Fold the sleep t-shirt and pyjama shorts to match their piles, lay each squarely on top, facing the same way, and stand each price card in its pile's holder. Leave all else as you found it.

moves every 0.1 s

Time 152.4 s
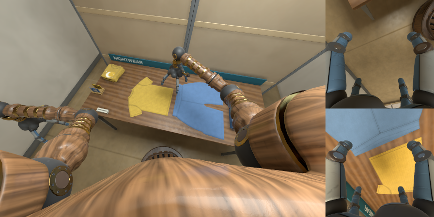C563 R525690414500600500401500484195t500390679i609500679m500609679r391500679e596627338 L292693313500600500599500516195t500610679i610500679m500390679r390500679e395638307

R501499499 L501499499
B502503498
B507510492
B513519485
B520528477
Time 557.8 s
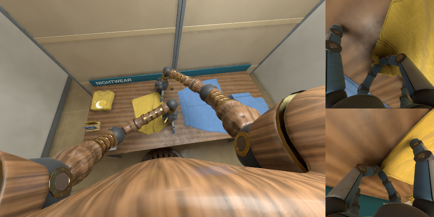C563 R488734419470595495407469478000t500489677i616500677m500506674r384500677e567632342 L514737344499600499403499474000t500513673i628500670m500495667r369500670e428661287

Lt500486494i493500504m500511496
L498499498t500490496i501500499m500505500r497500498
L497499498t500499501i514500491m500495506r493500494
L497499499t500505503i516500489m500487509r485500488
L497499499t500504503i516500488m500488509
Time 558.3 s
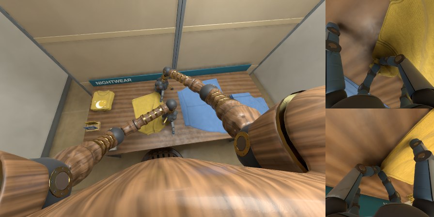C563 R488734419470595495407469478000t500489677i616500677m500506674r384500677e567632342 L513737343499600499403499474007t500514676i637500665m500487676r364500666e427661286

L497500499t500505503i510500491m500491506r488500490
L497500498t500501502m500498502r492500493
L497501498t500497500i502500498m500502499
L497502498t500489495i498500503m500513492r499500499
L497501498t500481489i496500504m500526483r503500502
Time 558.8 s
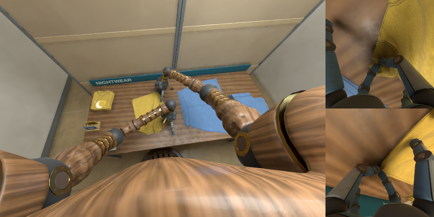C563 R488734419470595495407469478000t500489677i616500677m500506674r384500677e567632342 L512737343499600499403499474000t500510676i644500659m500490675r359500662e427662285

L497501499t500477484i492500506m500532475r506500505
L497500499500500501500i492500506r507500505
Li492500506m500531476r505500504
L498499499i492500505r504500503
L497499498i492500505r506500504
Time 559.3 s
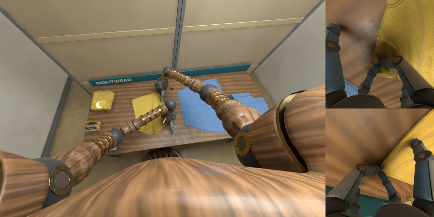C563 R488734419470595495407469478000t500489677i616500677m500506674r384500677e567632342 L511737343498600499403498474000t500509676i632500668m500490675r368500669e426662285

Li492500505r503500502
Li492500505
Li492500505r501500501
Li491500504r502500501
Li492500504
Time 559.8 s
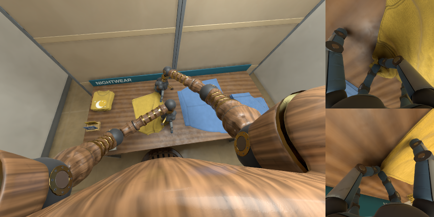C563 R488734419470595495407469478000t500489677i616500677m500506674r384500677e567632342 L511737343498600499403498474000t500509676i620500675m500490675r373500672e426662284

L499500499i494500503
Lr502500501
Lr503500502
Lr503500502
hold
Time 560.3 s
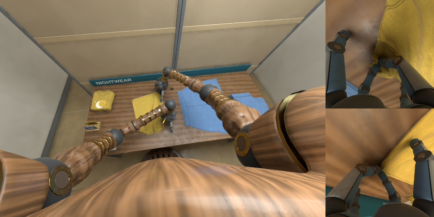C563 R488734419470595495407469478000t500489677i616500677m500506674r384500677e567632342 L511737343498600499403498474000t500509676i616500677m500490675r376500674e426662284

Lr500500499
Lr499500499
Lr500500499
Lr504500502
L500499499
R501499499 L501497499r506500503
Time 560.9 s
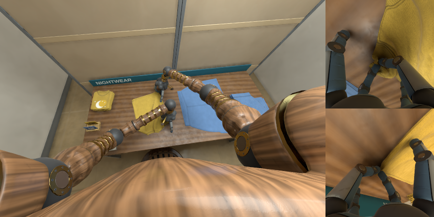C563 R488734419470595495407469478000t500489677i616500677m500506674r384500677e567632342 L511737343498600499403498474000t500509676i616500677m500490675r379500675e426662284

R502499499 L502496499
R503499499 L503495499501500501500
R503499499 L503495498r502500501
R504499499 L505495498500500501500
R505499499 L507496498r502500500
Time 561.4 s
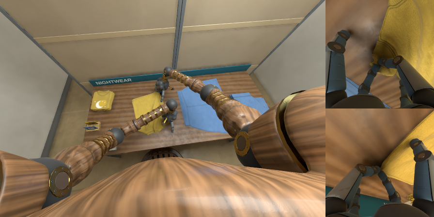C563 R490734420470595495407469478000t500489677i616500677m500506674r384500677e568632342 L513735343497600500403497474000t500509676i616500677m500490675r383500677e428661286

R505499499500501500500 L508497498500501501500
R506498499 L509498498
R507498499 L509499498
R506499499 L510499498500500501500e507494512
R505499499 L510498498500501501500
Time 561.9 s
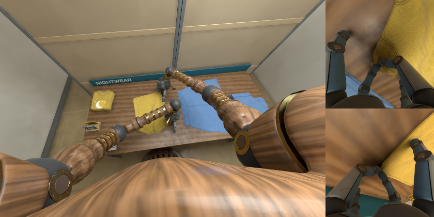C563 R493734420469595496407469479000t500489677i616500677m500506674r384500677e571633341 L518734342495600499403495475000t500509676i616500677m500490675r385500677e431659291

R505499499499501500500 L509499499
R505499499 L508499499
R504499499 L508499498500500500500
R503499499 L506499498
R502499498 L505499498
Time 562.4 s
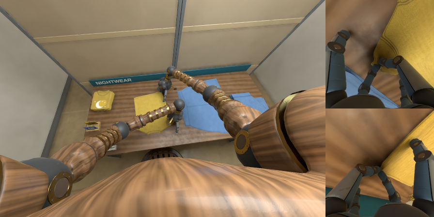C563 R496734420469595495407469480000t500489677i616500677m500506674r384500677e572633341 L523734342494600499403494476000t500509676i616500677m500490675r385500677e435658294

R501498498 L503500498500500500500
L502500498
R500499499
hold
hold
hold
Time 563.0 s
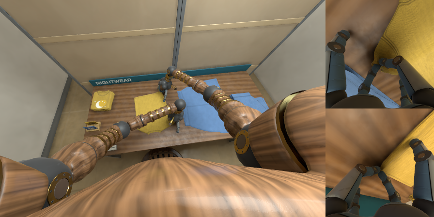C563 R496734420469595495407469480000t500489677i616500677m500506674r384500677e572633341 L524734341494600499403494476000t500509676i616500677m500490675r385500677e436657294

hold
hold
R499498499
hold
L499499499
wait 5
R498497498500501499500 L497497499
R497496498 L495494498500501500500
R496495499501500499500 L494493498
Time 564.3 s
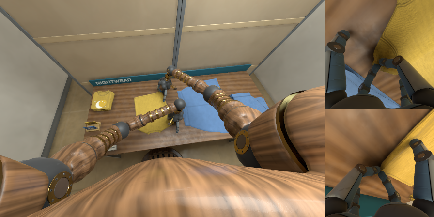C563 R495733420470595495407470481000t500489677i616500677m500506674r384500677e572633341 L523733341494600499403494477000t500509676i616500677m500490675r385500677e435658294

R496495499501500498500 L494493498500500499500
R496495499 L493492498500500499500
R496494498500501498500 L491492497
R495494498500501497500 L490491498500501499500
R494495499500501497500 L489491498500501498500
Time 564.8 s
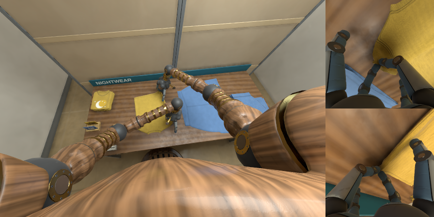C563 R493730420474597496405474482000t500489677i616500677m500506674r384500677e571632342 L519729341496600499403496478000t500509676i616500677m500490675r385500677e431659291

R493495499500500497500 L486491497500501498500
R492495498501500497500 L484492496501501497500
R491496497501501496500 L482492496501501496500
R490496497501501496500 L479491496501501496500e481505483
R489496497501500495500 L477491496501501495500e478504482
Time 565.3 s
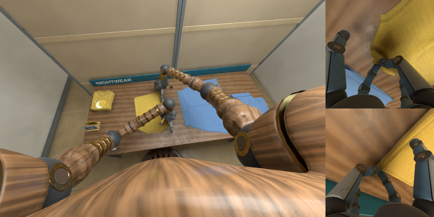C563 R489729420481598497403481482000t500489677i616500677m500506674r384500677e568630344 L510724339504600501402504479000t500509676i616500677m500490675r385500677e422663282

R489496497500500495500 L476492496500501495500e473501486
R489497498500501495500 L475494495500501495500e468497491
R489498498501501495500 L474496495501501494500e466496489
R489500497501501495500 L474500495501502494500e464494489
R489500497501501495500 L474503495500502493500e465493488
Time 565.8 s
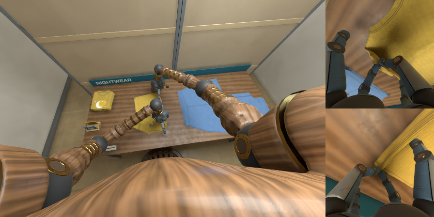C563 R484729419490600498402490484000t500489677i616500677m499506674r384500677e560627347 L497722337515599503403516482000t500509676i616500677m500490675r385500677e405662273

R489501497501500495500 L475505495500502493500
R491502497501500496500 L476507495501501493500
R492503497501501496500 L478509496501501494500
R492503497501501496500 L479509496501501494500
R493503497501500496500 L482508496500501495500
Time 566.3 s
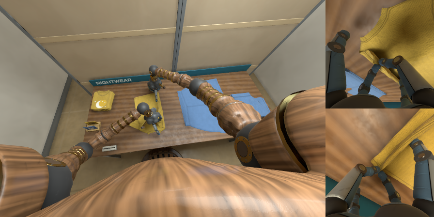C563 R479731418498600500401498485000t500489677i616500677m499506674r384500677e551625348 L485727335528596505405528485000t500509675i616500677m500490675r385500677e388658264

R494503498501500496500 L483508496500501496500
R495503498501500497500 L487508497500500496500
R496503498501500497500 L488507497500500496500
R497503498 L490506497500500497500
R497502498500500498500 L491506498500500498500
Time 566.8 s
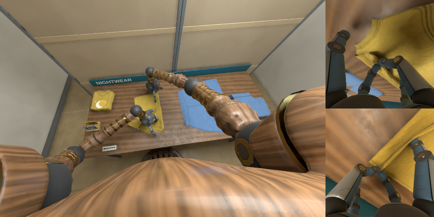C563 R477733418504600501401504485000t500489677i616500677m499506674r384500677e544624348 L478731334534594505407535485000t500509675i616500677m500490675r385500677e380655258

R498502498500500498500 L492505499501500498500
R498502499501500498500 L494505498
R498501499 L495504497500500499500
R499501498500500499500 L496503498500500499500e499501495
L497502499500500499500
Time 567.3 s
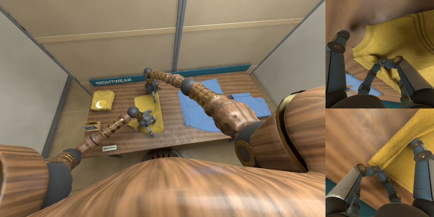C563 R475734418507600501401507485000t500489677i616500677m499506674r384500677e538623348 L475734334537593506408537485000t500509675i616500677m500490675r385500677e378654255

R501499499
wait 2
R501499498
hold
L502499499
L503499499
